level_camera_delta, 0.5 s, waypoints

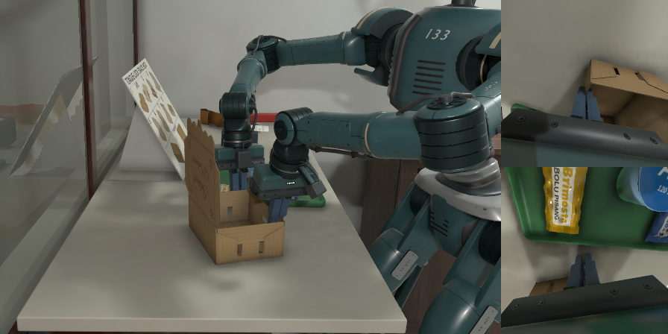R -8 442 1186, 6 99 -13, 93 -1 38, 5. L 65 414 1000, -11 95 28, -93 0 -36, 1. Base. Camera 471, 1 29 96, 100 -4 0

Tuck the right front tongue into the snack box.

R492501493499423500495 L500500500500500500499
